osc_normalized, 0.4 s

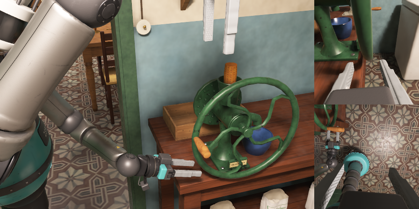R 441 -108 584, 0 0 -100, 0 -100 0, 80. L 490 116 90, 95 5 -32, 6 -100 2, 46. Camera 195 -621 743, 21 86 -46, 97 -25 -3

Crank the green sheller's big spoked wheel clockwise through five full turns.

[0.000, 0.000, 0.000, 0.000, 0.000, 0.000, -1.00, 0.349, -0.001, -0.088, -0.019, -0.078, -0.003, 0.12]
